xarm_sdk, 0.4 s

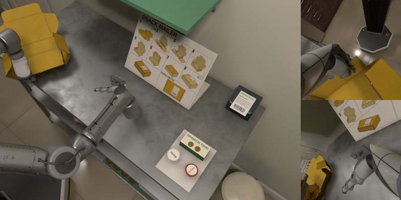R 673 -231 933, -23 95 -19, 89 13 -43, 104, tips 9 -10 133, 25 113 135, 7 113 135, -11 113 131. L 477 124 895, 20 32 -93, 48 79 38, 0, tips 17 -42 134, 24 -56 135, 6 -55 135, -12 -55 131. Base. Camera 278 -821 1872, 41 33 -85, 62 -78 0
right.set_servo_cartesian([673.0, -230.6, 932.7, -113.7, -61.7, 34.7])
right.set_gripper_position(850)
right.move_thumb(8.7, -10.1, 132.9)
right.move_index(25.0, 112.7, 134.7)
right.move_middle(6.6, 112.7, 135.4)
right.move_ring(-11.1, 113.3, 131.3)
left.set_servo_cartesian([476.7, 124.3, 894.9, 157.9, 0.1, 148.6])
left.set_gripper_position(0)
left.move_thumb(17.2, -42.1, 133.6)
left.move_index(24.0, -55.7, 135.5)
left.move_middle(6.1, -55.4, 134.8)
left.move_ring(-12.0, -55.0, 131.4)
base.move(0.0, 0.0, 0.0)

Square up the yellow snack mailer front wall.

right.set_servo_cartesian([665.7, -233.1, 942.1, -113.6, -61.2, 34.7])
right.set_gripper_position(849)
right.move_thumb(8.7, -9.8, 133.3)
right.move_index(25.0, 112.0, 134.6)
right.move_middle(6.5, 112.5, 135.4)
right.move_ring(-11.1, 113.0, 131.2)
left.set_servo_cartesian([461.2, 112.2, 893.6, 158.1, -0.2, 135.4])
left.set_gripper_position(1)
left.move_thumb(20.2, -71.2, 120.6)
left.move_index(20.9, -37.8, 126.8)
left.move_middle(6.4, -48.7, 131.0)
left.move_ring(-11.1, -49.9, 129.4)
base.move(0.0, -0.1, 0.0)
